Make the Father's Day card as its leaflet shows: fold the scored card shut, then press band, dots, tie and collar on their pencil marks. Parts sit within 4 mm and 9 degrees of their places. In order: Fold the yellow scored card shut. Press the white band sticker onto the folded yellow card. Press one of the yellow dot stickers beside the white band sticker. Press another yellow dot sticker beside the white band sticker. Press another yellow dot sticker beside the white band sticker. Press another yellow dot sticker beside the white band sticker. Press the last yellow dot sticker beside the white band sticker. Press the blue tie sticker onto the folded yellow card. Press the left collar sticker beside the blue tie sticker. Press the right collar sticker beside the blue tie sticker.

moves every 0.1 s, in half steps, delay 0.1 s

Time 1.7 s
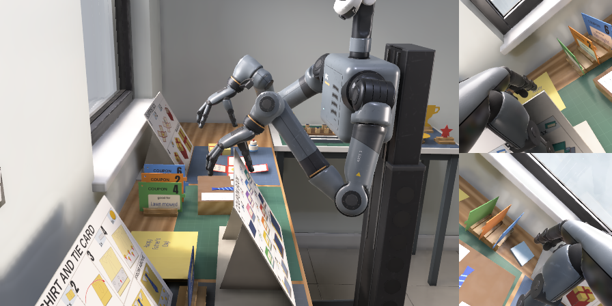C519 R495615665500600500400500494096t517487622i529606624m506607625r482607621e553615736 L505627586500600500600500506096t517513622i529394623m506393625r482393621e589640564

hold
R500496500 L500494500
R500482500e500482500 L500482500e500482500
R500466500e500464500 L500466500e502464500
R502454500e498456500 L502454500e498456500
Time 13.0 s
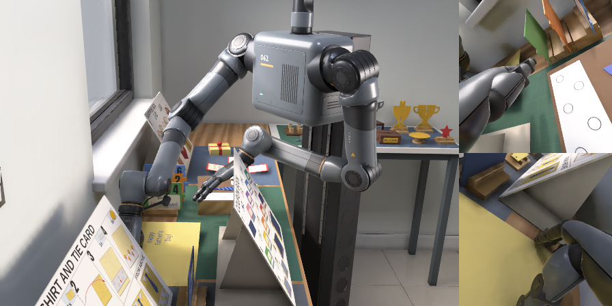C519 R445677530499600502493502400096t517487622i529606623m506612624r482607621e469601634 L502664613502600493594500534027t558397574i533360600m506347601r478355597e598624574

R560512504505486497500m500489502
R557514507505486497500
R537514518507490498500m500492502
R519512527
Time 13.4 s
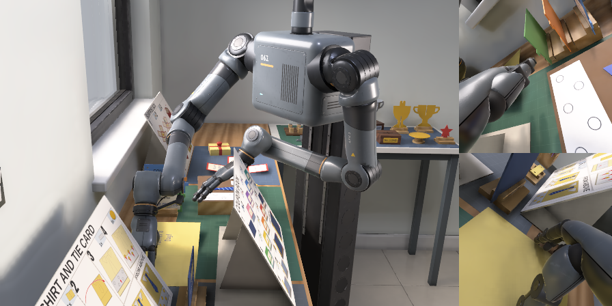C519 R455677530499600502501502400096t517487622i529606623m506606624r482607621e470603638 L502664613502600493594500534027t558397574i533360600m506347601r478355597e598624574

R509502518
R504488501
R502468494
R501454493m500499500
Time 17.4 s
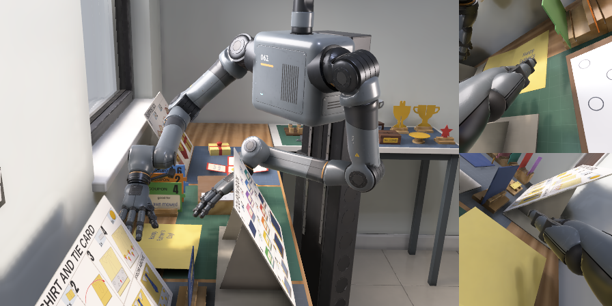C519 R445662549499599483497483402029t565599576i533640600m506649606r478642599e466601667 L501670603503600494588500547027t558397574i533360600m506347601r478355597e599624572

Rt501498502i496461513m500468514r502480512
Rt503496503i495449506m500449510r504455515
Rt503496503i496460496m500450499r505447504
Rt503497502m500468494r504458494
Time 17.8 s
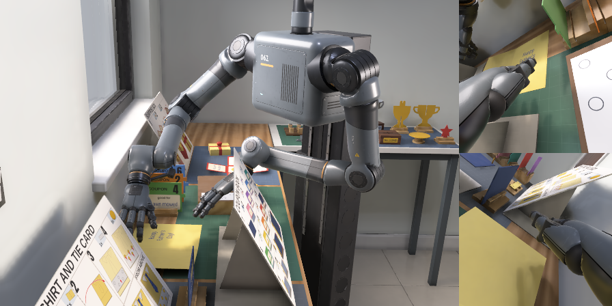C519 R445662549499599483497483402000t565598578i528595611m506608618r482611613e466601667 L501670603503600494588500547027t558397574i533360600m506347601r478355597e599624572

Rm500487496
Ri500496497m500495498r501492497
hold
R507512480 L495516503
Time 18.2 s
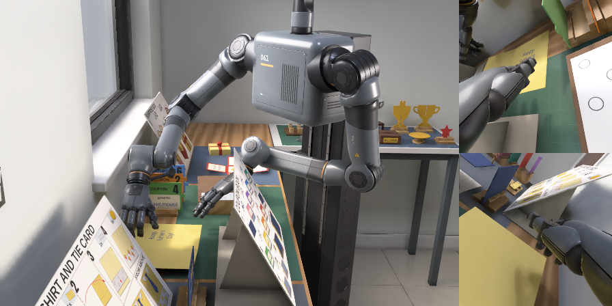C519 R445662549499599483497483402000t567595579i527582605m506586612r484579606e466601667 L501670603503600494588500547027t558397574i533360600m506347601r478355597e599624572

R520532443 L488544508
R530546415498498499500 L486546507
R534552408 L493524502
R526556430500500500500 L499514502
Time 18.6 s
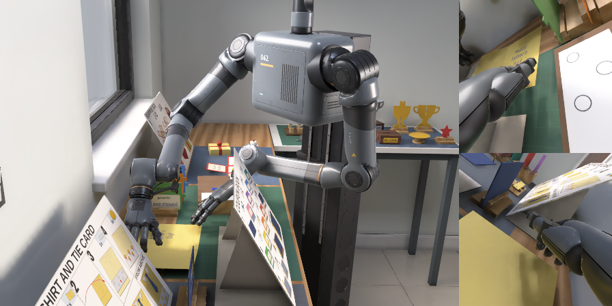C519 R450670535500598482498482402000t567595579i527581604m506585611r484579606e468605656 L499678604504600494588500547027t558397574i533360600m506347601r478355597e597624573

R513566469 L502522501
R502556504 L502526501
R499528528 L499524502
R500506540 L499518502
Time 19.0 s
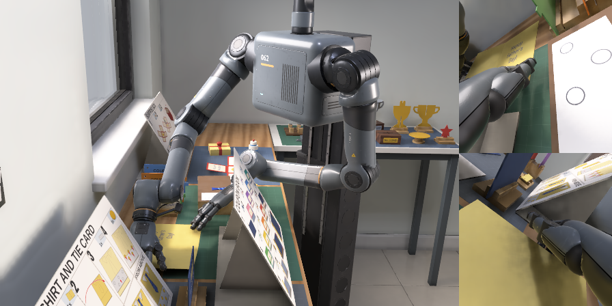C519 R453682530500599483498483401000t567595579i527581604m506585611r484579606e473607643 L499683604503600494588500547027t558397574i533360600m506347601r478355597e596624573

R500498540 Li500498497m500499500
R502484531 L501506498i500498497
R506462521504500498500t501499500 L500506497500500497500m500501502
R508442518508500499500t501499500 Li500498497
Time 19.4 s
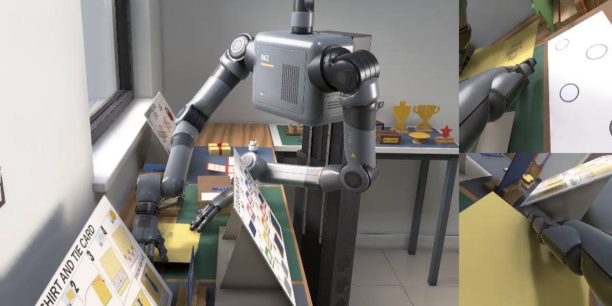C519 R453679538500598483497483402000t566596579i527581604m506585611r484580606e473608652 L499684605502600494588501547028t558397574i533359599m506345600r478355597e596624573

R510428525513498500500t501499500 L501504498i500498496m500502503
R509428529513498500500 Li500498496
R505442531511500499500 Li500498496
R505454534511500499500 Li500498495m500504504
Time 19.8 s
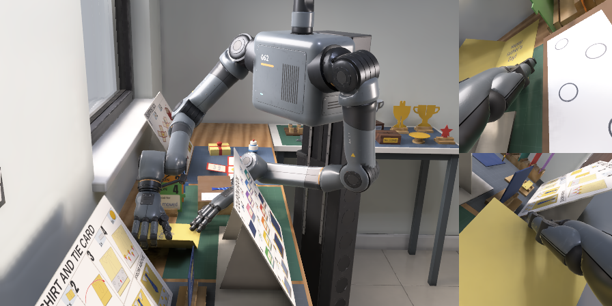C519 R455664544500600491498491400000t567595579i527581604m506585611r484579606e469605660 L499684605502600493588501547029t558397574i533358598m506346600r478355597e596624573

R505456534511498499500 Lm500503503
R506460536511498499500 Lm500504504
R503468542511500499500 Li500500501m500503502
R505474546511500499500 Li500500502m500503503
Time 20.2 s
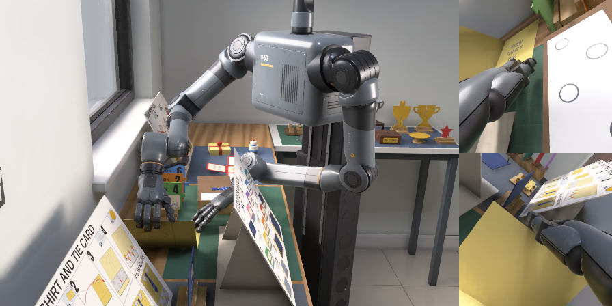C519 R456655553500600499498499400000t567595579i527581604m506585611r484579606e465601666 L499684605502600493588501547029t558397574i533357594m506346600r478355597e596624573

R507476548511500499500 Li500501503
R507480559514500499500
R506482579518500497500
R506494592520500498500 Li500500499m500504504
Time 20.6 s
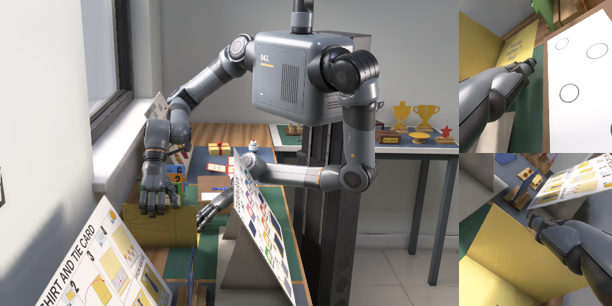C519 R457650566500600509498509400000t567595579i527581604m506585611r484579606e464597674 L499684605502600493588501547029t558397574i533357596m506346599r478355597e596624573

R507514593520500498500 Li500501500m500504505
R506528582520500498500
R505536565518500500500 Lm500504505
R505546546517500499500 L501498498m500505506
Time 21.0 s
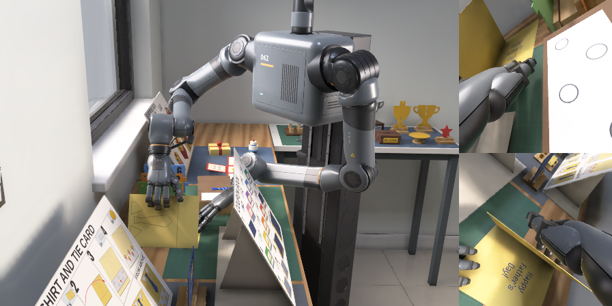C519 R458653585501597522497522403000t567595579i527581604m506585611r484579606e464592687 L499684605502600493588501547029t558397574i533358596m506346600r478355597e596624573

R504554529514500499500 L501490498e498500496
R503552518513500500500 L506482502
R502540510510500501500 L514476512
R500528506506500500500 L531470529m500498498
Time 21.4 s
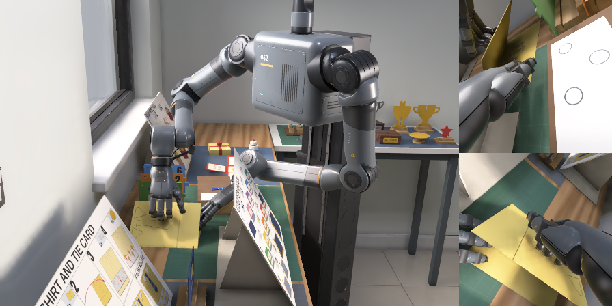C519 R459664592501595533498533405000t567595579i527581604m506585611r484579606e466593688 L500681605503600494588500547026t558397574i533358596m506350605r478355597e596624573

R502526504 L549464547m500497497
R504528501 L558458549m500497497
R503530497 L551454536
R501530496 L541454519
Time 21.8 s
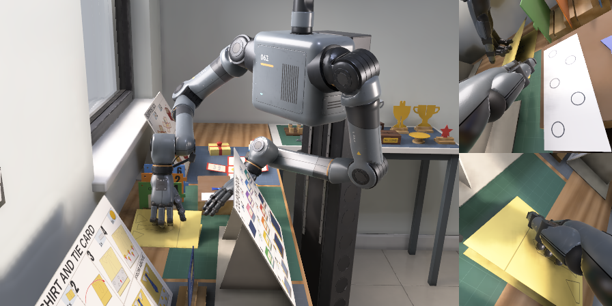C519 R460671592501594534498534406000t567595579i527581604m506585611r484579606e467595686 L510672614503600494588500547028t558397574i533358596m506347602r478355597e603622576

R501524496 L532456506e523494498
R500520494 L520466501e514496496
R500520494 L508484499e506498500
R500516494
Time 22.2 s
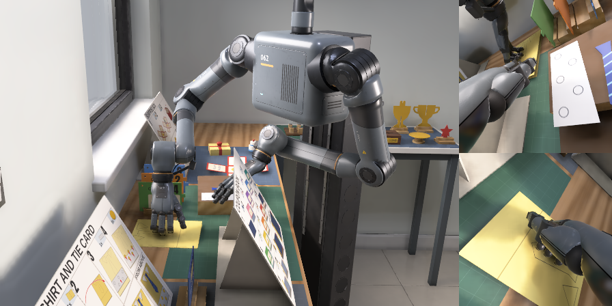C519 R460676591501594534498534406000t567595579i527581604m506585611r484579606e468598685 L516664616503600494588500547028t558397574i533358596m506347602r478355597e608621576

R500508497
hold
hold
hold
hold
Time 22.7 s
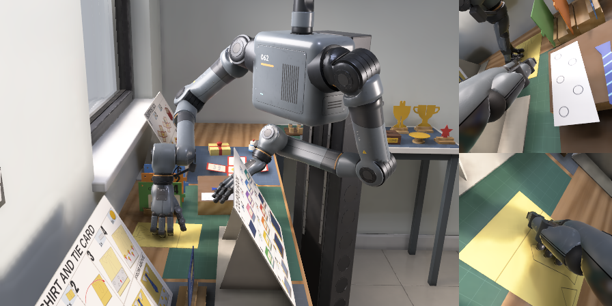C519 R460677591501594533498533406000t567595579i527581604m506583610r484579606e469599684 L516664616503600494588500547028t558397574i533358596m506347602r478355597e608621577

Rm500503501
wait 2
Rm500503501 Lt503502500i500501502m500501501
Lt518518510i499509510m500521516r501508507
Rm500504501 Lt522546528i498521519m500567522r505546523
Lt502575544i497530523m500599492r508589506
Lt460590541i497528518m500584457r508591468
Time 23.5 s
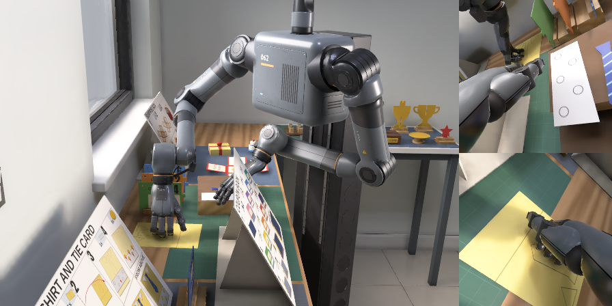C519 R460677591501594533498533406000t567595579i527581604m506584611r484579606e469599684 L516664616503600494588500547027t573412584i532366606m506372620r480368608e608621577

L498500499t444574523m500543453r504558451
Rm500504501 Lt455541507i499509504
Lt479521497m500501492
Lt488509497r500500494
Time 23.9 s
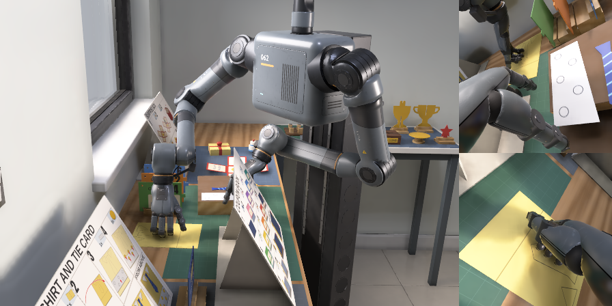C519 R460677591501594533498533406000t567595579i527581604m506584611r484579606e469599684 L516664616503600494588500547062t529504625i529394623m506456578r487459573e608621577

Le494504492
Le481508479
Le473510469
L500498500500502503500t499490502i499504501e478508468
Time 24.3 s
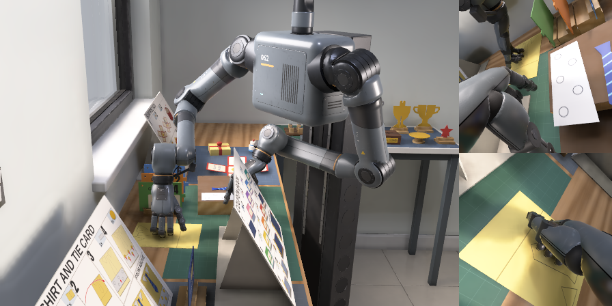C519 R460677591501594533498533406000t567595579i527581604m506585611r484579606e469599684 L516664616503600494588500547071t517512622i529394624m506456575r487459567e606622574

Rm500504501 L500492506500508516500t500485501i499509501e493502462
L502486513498512527500t500483497i499511501e504498459
L503486515497514531500t500487493i499513498
L501488517500514531500t500488486i499512493
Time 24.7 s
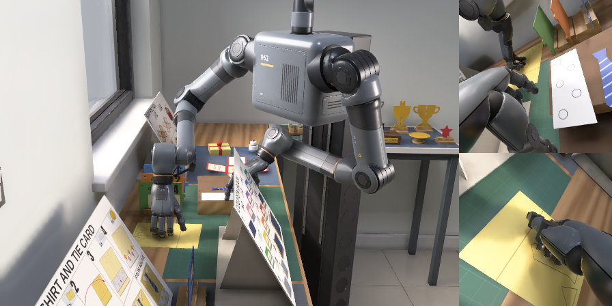C519 R460677591501594533498533406000t567595579i527581604m506585611r484579606e469599684 L516662617492599493590511543052t517498623i528403625m506456575r487459567e604622566

L500490521501514533500t500489487i499512487
L501494527501514533500t500491491i499511486
Rm500503501 L500502531502512531500t500497497i499509491
L498508530502510528500t500498499i500504496
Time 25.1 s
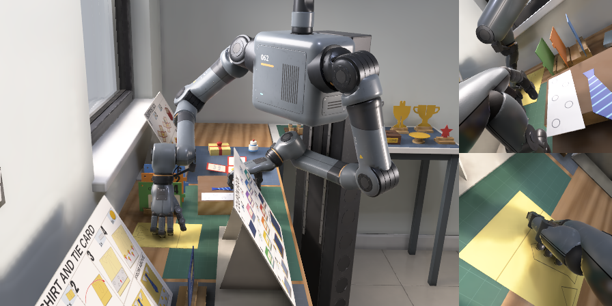C519 R460677591501594533498533406000t567595579i527581604m506585611r484579606e469599684 L515660624464593495588536532028t517483608i527422611m506456575r487459567e603622558

L499506517503506515500i500499500
Lt500495499i500502499m500501499r500500499
L498500499500502500500t501500500i500501500m500501500r500501500
Lt500498500i500504499m500500499r500500499
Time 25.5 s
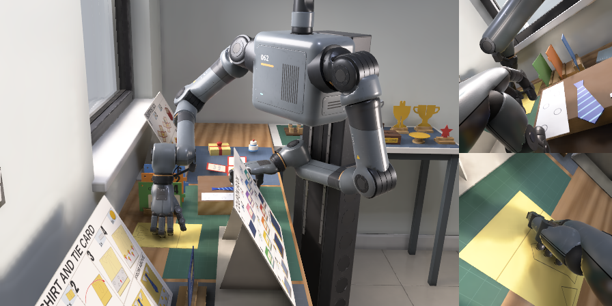C519 R460677591501594533498533406000t567595579i527581604m506585611r484579606e469599684 L515661627455589498585544529025t517481607i527424609m506456575r487459567e602622557

L501508498t500502500i500501500
L503526500m500500501r500499500
L500538500t500501500m500500501r500500501
L496534499
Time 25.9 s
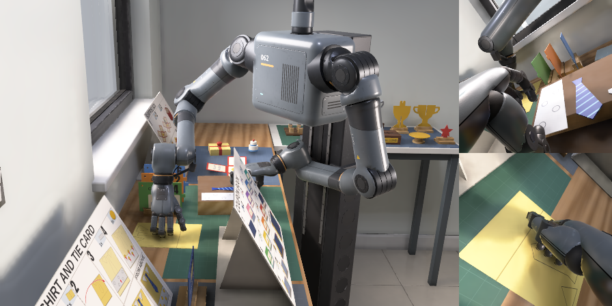C519 R460677591501594533498533406000t567595579i527581604m506585611r484579606e469599684 L515663627454589498585544528023t517481607i526427609m506456574r487459566e602622557

Rm500502501 L493524499
L489514498
L483504499
L480500499
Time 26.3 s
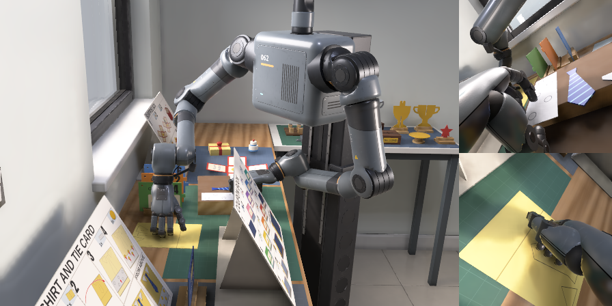C519 R460677591501594533498533406000t567595579i527581604m506585611r484579606e469599684 L514669627454589498585544528024t517481607i526426609m506456575r487460567e600623558

L483496499t500496500i500504500
L490486499t500495500i500505500
L496478499e497500495
L498480499t500497500i500505500
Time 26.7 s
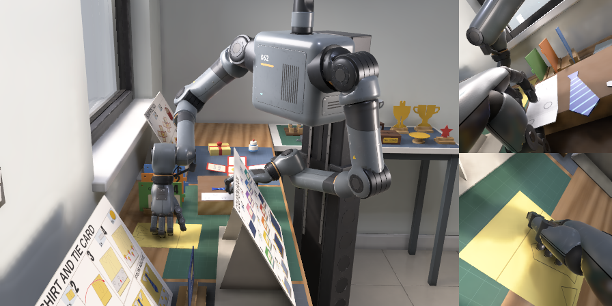C519 R460677590501594533498533406000t567595579i527581604m506585611r484579606e469599684 L510668627455589498585544528020t517479607i526429609m506456575r487460567e599623558

L497484500i500505500
L499492502t500498500i500505500
Rm500502500 L502496501t500497500i500505500
L502500501t500497500i500505500
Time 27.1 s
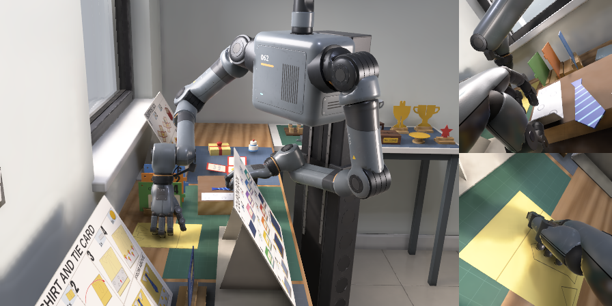C519 R460677590501594533498533406000t567595579i527581604m506585611r484579606e469599684 L510664627455589498585544528014t518476608i526435609m506456575r487460567e598623558

Rm500501500 L502502501t500496500i500505500
L502502501t500496500i500505500
L502502501t500496500i500505500
L502502501t500496500i500505500
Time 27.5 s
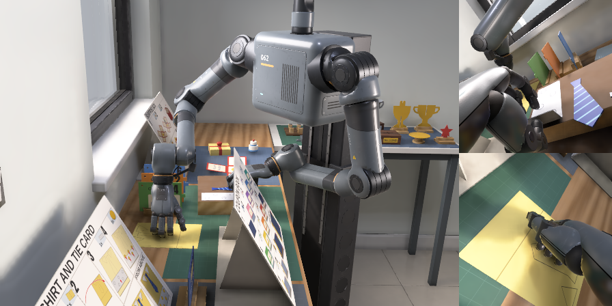C519 R460677590501594533498533406000t567595579i527581604m506585611r484579606e469599684 L511664627455589498585544528007t517472608i525441609m506456575r487460567e599623558

L502502501i500505500
L503502500t500496500i500505500
R500496503 Lt500496500
R502464501 Lt500495500
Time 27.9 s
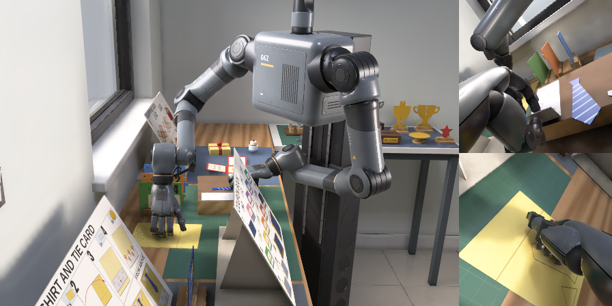C519 R460677590501594533498533406000t567595579i527581604m506585611r484579606e469599684 L511665628455589498585544528000t517468608i524447609m506456575r487460567e599623558

R500432500e479472509 Lt500495500i500501500
R500420500m500499500e477466509 Lt500495500
R499422507 Lt500495500
R489422528 L500500500t500498498i500503498r500500499
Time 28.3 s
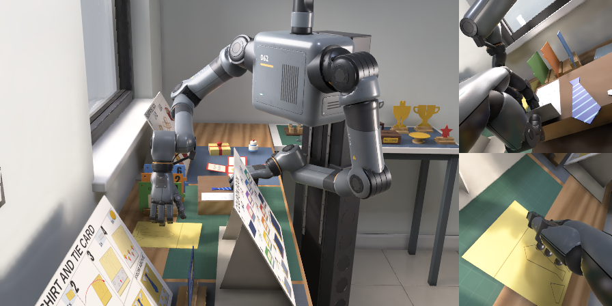C519 R460665591501594534498534406000t567595579i527581604m506586611r484579606e465594686 L511665627455589498585544528000t517463608i524449609m506456575r487460567e599623558

R483432541 Lt501495496i500506496m500500497r500500497
R489464528 Lt501492494i499509494
Lt501491495m500500497r500500497
R500500500 Lm500500497r500500497
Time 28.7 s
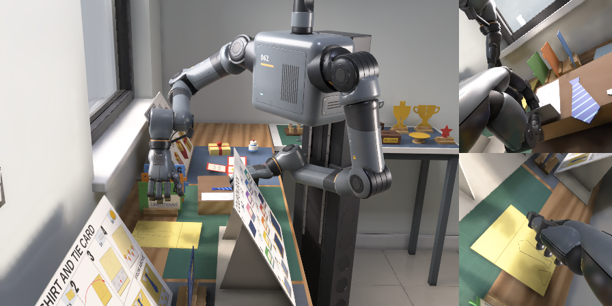C519 R457651597501594533497533406000t567595579i527581604m506585611r484579606e464585693 L511665628455589498585544528000t517463607i524451608m506456573r487460565e599623558

R498500499 Lm500500497r500500497
Lm500500497r500500497
Lt502490496m500500497r500500497
R497502500 Lm500500497
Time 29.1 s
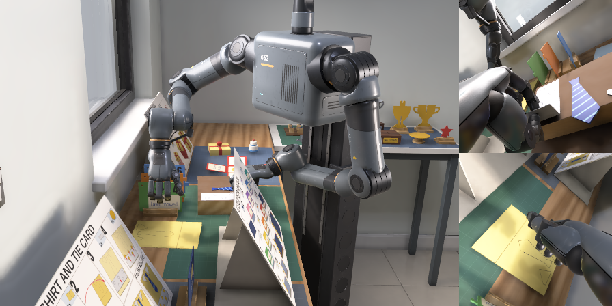C519 R457651597501594534497534406000t567595579i527581604m506585611r484579606e464585693 L511665628455589498585544528000t517463607i524451608m506456569r487460561e599623558

Lm500500497r500499497
hold
Lm500500497
Lm500499498r500499499
R499498502
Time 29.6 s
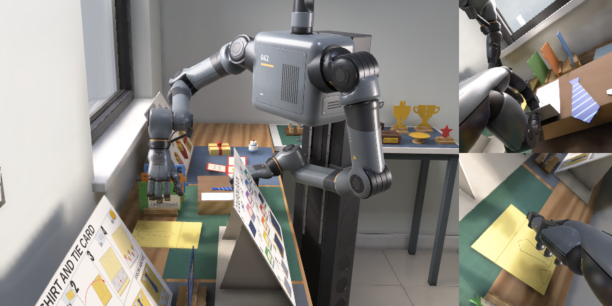C519 R457651597501594534497534406000t567595579i527581604m506585611r484579606e464585693 L512665628455589498585544528000t517463607i524451608m506456564r487458557e599623558

R489480522 L491490498
R479456553500502500500 L481478497
R472450573499504502500 L471470497500500500500
R468454581497504500500 L464470496
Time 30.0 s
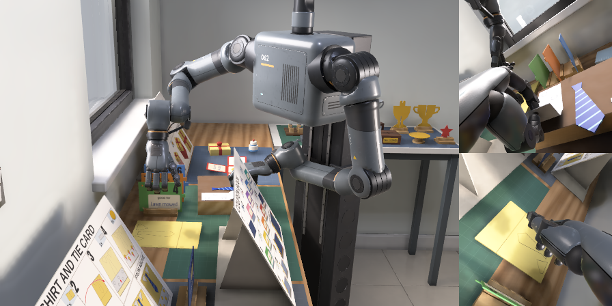C519 R454645605501594533496533406000t567595579i527581604m506585611r484579606e464580698 L510661628455589498585544528000t517463607i524451608m506455564r487458557e599623559

R464464585497508497500 L459472496500500497500
R461474585496510499500 L463472497
R466486579494516500500 L477476499
R474496570492522501500
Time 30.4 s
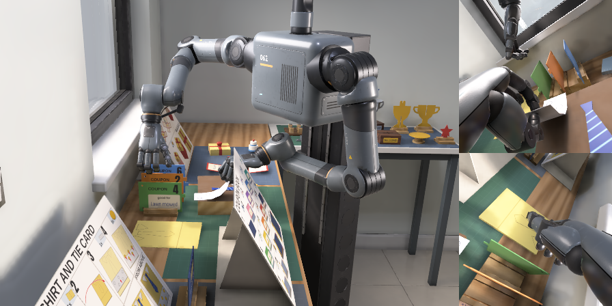C519 R445638624503595530490530405000t567595579i527581604m506585611r484579606e470558712 L502655627456590498586543528000t517462608i524450608m506455564r487458557e596624561

R484500547493516502500
R493502518 L501500498
R497502500500502500500
hold
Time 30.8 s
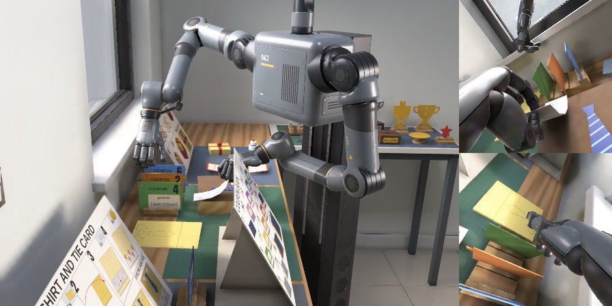C519 R443638632505597525480526405000t567595579i527581604m506585611r484579606e474541715 L502654627456590498586543528000t517462608i524450608m506455564r487458557e596624561

hold
hold
R502500501 L502500501
R504500501 L502500501
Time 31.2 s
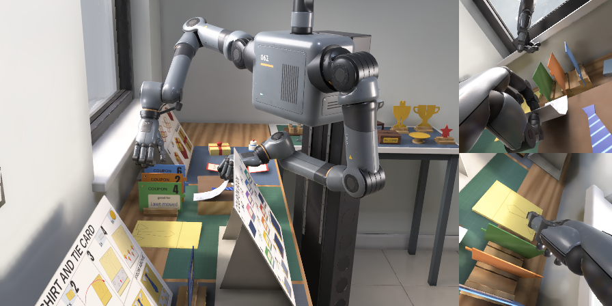C519 R443638632505597525480526405000t567595579i527581604m506585611r484579606e474542715 L502654627456590498586543528000t517462608i524450608m506455564r487458557e596624561

hold
hold
R500498500
R500494500 L502494501e496496499
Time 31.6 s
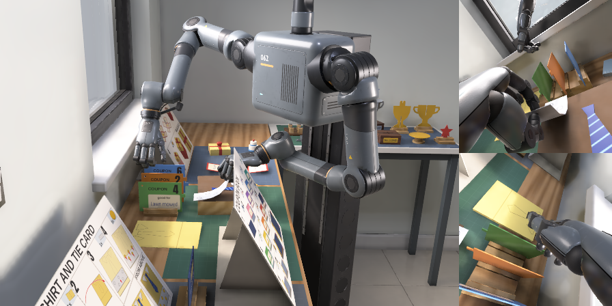C519 R443638632505597525480526406000t567595579i527581604m506585611r484579606e474541715 L502654627456590498586543528000t517462608i524450608m506455564r487458557e596624561

R500482500e500482500 L500482500e496482499
R500466500e500468500 L500466500e497466500
R501454498e500454500 L500454500e500458500
R503448500e500444497 L501448498e502458501
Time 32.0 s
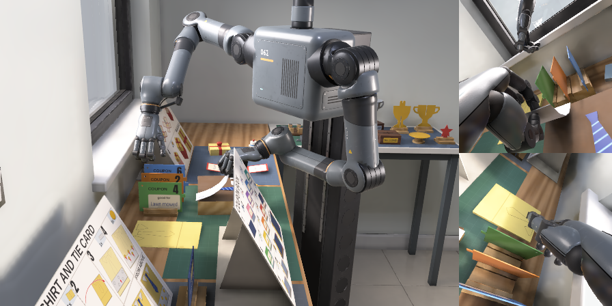C519 R443632632505597525480526405000t567595579i527581604m506585611r484579606e474536715 L502649627456590498586543528000t517462608i524450608m506455564r487458557e595620561

R500452500e500448497 L501452498e502460501
R500460500e500460500 L500460500e500460500
R500460500e500462500 L500462500e499460502
R500464500e499466502 L500464500e500460500
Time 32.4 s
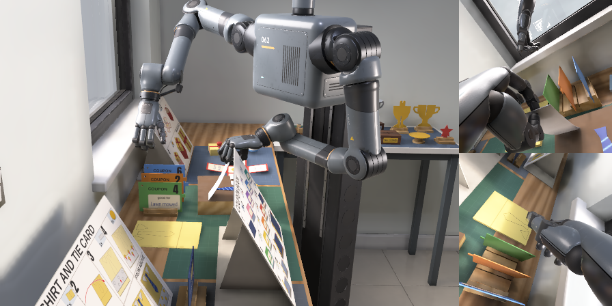C519 R443622632505597525480526406000t567595579i527581604m506585611r484579606e474525715 L502638627456590498586543528000t517462608i524450608m506455564r487458557e595611561

R500476500e499482504 L500476500e498462499
Le498480499
hold
hold
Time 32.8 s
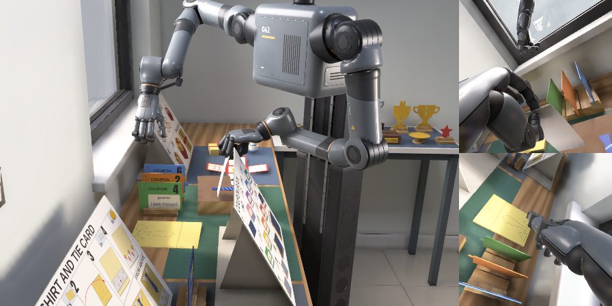C519 R443618632505597525480526405000t567595579i527581604m506585611r484579606e474521715 L502634627456590498586543528000t517462608i524450608m506455564r487458557e595604561

hold
hold
L463488497500500494500
L429478497502502491500
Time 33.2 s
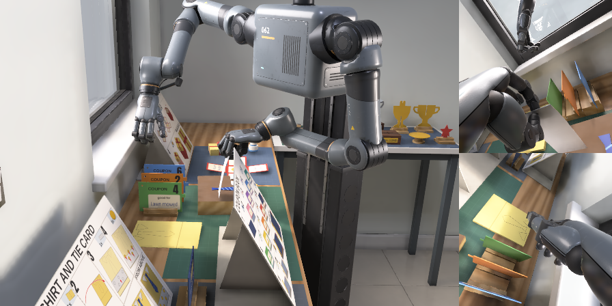C519 R443618632505597525480526406000t567595579i527581604m506585611r484579606e474521715 L501634627457590498586542528000t517462608i524450608m506455564r487458557e595604561

L440486499506514492500
L469498500511526496500
L487500494512532495500e488494443
L492496488511532493500e485490437
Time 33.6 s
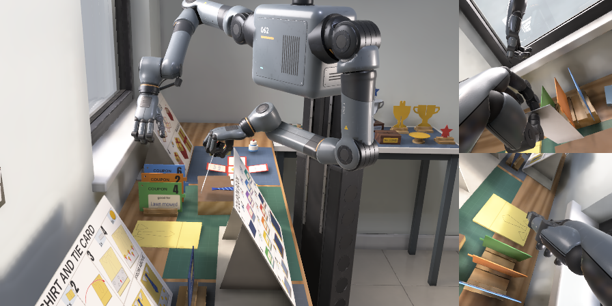C519 R443618632505597525480526405000t567595579i527581604m506585611r484579606e474521715 L490632627463592510592535516000t517462608i524450608m506455564r487458557e588604557

L490492481509532492500e481488436
L488490477505534491500
L489488472499534489500
L489486467498534487500
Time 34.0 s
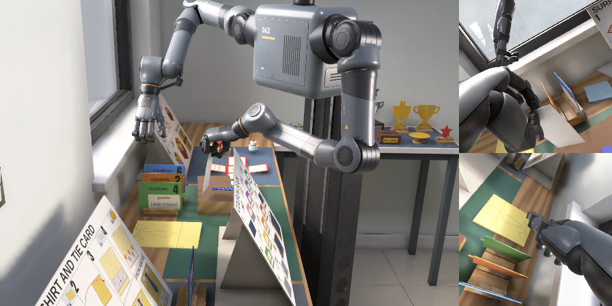C519 R443618632505597525480526405000t567595579i527581604m506585611r484579606e474521715 L488630622474594522596528493000t517462608i524450608m506455564r487458557e583601542

L490484462496534489500
L493484462493532489500
L491484461491532489500
L491484461489534491500
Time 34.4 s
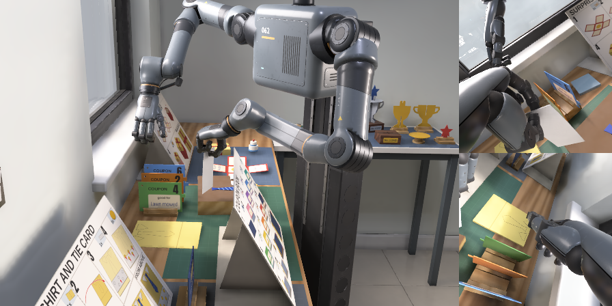C519 R443618632505597525480526406000t567595579i527581604m506585611r484579606e474521715 L486627615486596522593521471000t517462608i524450608m506455564r487458557e575594530

L491484461491534492500t503491495i500507496m500500499r500499499e445428429
L490484460490532494500
L490486460490532494500
L491488461488534495500
